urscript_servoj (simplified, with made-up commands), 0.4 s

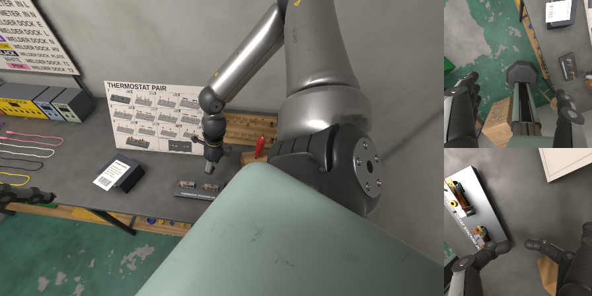R joints -50 125 14 130 -43 -7 -136, 357 -344 69, 1 2 -100, 23 -97 -2, 19, tips 0 -19 129, 23 102 129, 0 18 131, -23 102 129. L joints 146 28 -110 121 -71 46 -88, 398 103 402, 0 0 -100, 0 -100 0, 126, tips 0 76 145, 23 -74 147, 0 -74 147, -23 -74 147. Torso joints 779. Base. Head -52 52. Camera 100 -60 679, 38 -48 -79, -79 -62 0
right: servoj([-0.8729, 2.1869, 0.2400, 2.2731, -0.7492, -0.1160, -2.3769])
right: rq_move(216)
right: set_thumb([0.000, -0.019, 0.129])
right: set_index([0.023, 0.102, 0.129])
right: set_middle([0.000, 0.018, 0.131])
right: set_ring([-0.023, 0.102, 0.129])
left: servoj([2.5455, 0.4881, -1.9277, 2.1101, -1.2331, 0.7942, -1.5376])
left: rq_move(0)
left: set_thumb([0.000, 0.076, 0.145])
left: set_index([0.023, -0.074, 0.147])
left: set_middle([0.000, -0.074, 0.147])
left: set_ring([-0.023, -0.074, 0.147])
set_torso([0.779])
set_base([0.000, 0.000, 0.0000])
set_head([-0.9073, 0.9087])

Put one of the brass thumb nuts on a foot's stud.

right: servoj([-0.7357, 2.0348, 0.1034, 2.0042, -0.8085, 0.0430, -2.2871])
right: set_middle([0.000, 0.017, 0.131])
set_base([0.000, 0.000, 0.0003])
